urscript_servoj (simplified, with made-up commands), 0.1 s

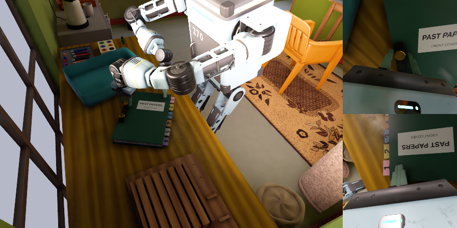R joints 82 31 -112 126 -152 50 50, 302 5 56, 22 54 -82, 92 -40 -1, 0. L joints 88 3 -95 64 80 -77 -81, 510 -16 69, 0 -2 -100, -60 80 -2, 35. Torso joints 493. Base. Camera 664 774 813, -32 -61 -73, -90 44 2
right: servoj([1.4303, 0.5372, -1.9538, 2.2011, -2.6493, 0.8654, 0.8662])
right: rq_move(255)
left: servoj([1.5444, 0.0556, -1.6650, 1.1141, 1.3934, -1.3438, -1.4108])
left: rq_move(173)
set_torso([0.493])
set_base([0.000, 0.000, 0.0000])

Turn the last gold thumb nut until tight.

right: servoj([1.4298, 0.5360, -1.9556, 2.1966, -2.6477, 0.8662, 0.8651])
left: servoj([1.5232, 0.0543, -1.6280, 1.1174, 1.3516, -1.3716, -0.9279])
